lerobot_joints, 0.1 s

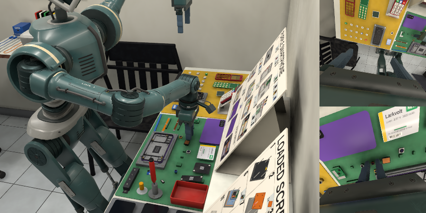R joints 80 11 -98 83 -98 80 -105, 455 10 19, 0 0 -100, -3 -100 0, 17. L joints -12 122 30 110 125 -92 33, 365 337 320, 0 0 -100, 0 -100 0, 110. Torso joints 367. Base. Camera 698 -992 759, -28 81 -51, 95 29 -7
{"right_j1.pos": 80.2, "right_j2.pos": 10.6, "right_j3.pos": -97.7, "right_j4.pos": 82.7, "right_j5.pos": -98.4, "right_j6.pos": 79.6, "right_j7.pos": -104.5, "right_grip.pos": 16, "left_j1.pos": -12.4, "left_j2.pos": 122.2, "left_j3.pos": 30.1, "left_j4.pos": 110.1, "left_j5.pos": 124.6, "left_j6.pos": -92.0, "left_j7.pos": 32.9, "left_grip.pos": 100, "t1.pos": 367.3, "forward.pos": 0.0, "left.pos": 0.0, "turn_left.pos": 0.0}

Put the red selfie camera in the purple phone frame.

{"right_j1.pos": 80.2, "right_j2.pos": 10.6, "right_j3.pos": -97.7, "right_j4.pos": 82.7, "right_j5.pos": -98.4, "right_j6.pos": 79.6, "right_j7.pos": -104.5, "right_grip.pos": 13, "left_j1.pos": -12.4, "left_j2.pos": 122.2, "left_j3.pos": 30.1, "left_j4.pos": 110.1, "left_j5.pos": 124.6, "left_j6.pos": -92.0, "left_j7.pos": 32.9, "left_grip.pos": 100, "t1.pos": 367.3, "forward.pos": -0.1, "left.pos": 0.0, "turn_left.pos": 0.0}
